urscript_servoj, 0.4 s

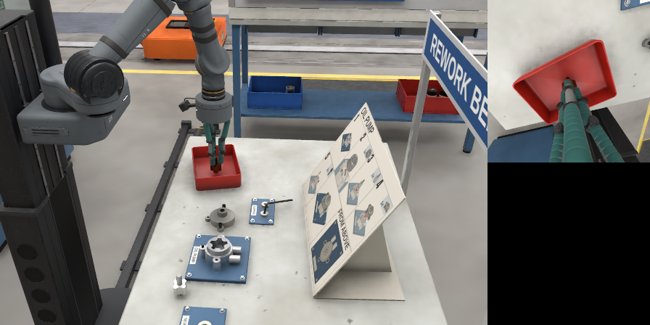R joints 45 -88 45 120 -4 18 8, 403 109 50, -1 0 -100, 50 -87 0, 14. Torso joints 864. Camera 600 -1120 794, -8 85 -52, 100 9 -1
servoj([0.7809, -1.5381, 0.7793, 2.1001, -0.0689, 0.3113, 0.1442])
rq_move(227)
set_torso([0.864])

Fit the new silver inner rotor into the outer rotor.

servoj([0.8102, -1.5271, 0.6284, 2.1464, -0.1012, 0.4315, 0.0755])
rq_move(188)
set_torso([0.866])
